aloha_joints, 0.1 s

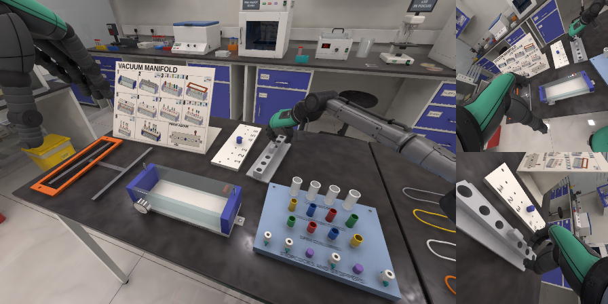R joints 90 25 -77 55 81 -49 -43, 743 -129 876, 35 -21 -91, 47 88 -2, 28, tips 15 25 125, 24 68 125, 6 68 125, -10 40 66, -21 39 60. L joints 122 69 -59 131 96 -106 61, 368 210 1159, 1 0 -100, -100 0 -1, 96, tips 15 12 123, 21 -106 124, 4 -106 125, -13 -107 122, -28 -104 102. Torso joints 196. Base. Head 5 27. Camera 173 7 1255, 78 7 -62, 8 -100 -1
[2.133, 1.212, -1.028, 2.282, 1.681, -1.844, 1.060, 1.00, 0.015, 0.012, 0.123, 0.021, -0.106, 0.124, 0.004, -0.106, 0.125, -0.013, -0.107, 0.122, -0.028, -0.104, 0.102, 1.563, 0.436, -1.341, 0.956, 1.411, -0.854, -0.749, 0.29, 0.015, 0.025, 0.125, 0.024, 0.068, 0.125, 0.006, 0.068, 0.125, -0.010, 0.040, 0.066, -0.021, 0.039, 0.060, 0.196, 0.000, 0.000, 0.000, 0.081, 0.479]

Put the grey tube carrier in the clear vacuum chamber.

[2.133, 1.213, -1.028, 2.283, 1.681, -1.844, 1.060, 1.00, 0.015, 0.012, 0.123, 0.021, -0.106, 0.124, 0.004, -0.106, 0.125, -0.013, -0.107, 0.122, -0.028, -0.104, 0.102, 1.572, 0.439, -1.337, 0.962, 1.411, -0.865, -0.745, 0.29, 0.015, 0.025, 0.124, 0.024, 0.068, 0.125, 0.006, 0.068, 0.125, -0.010, 0.040, 0.066, -0.021, 0.039, 0.059, 0.196, 0.000, 0.000, 0.000, 0.081, 0.479]
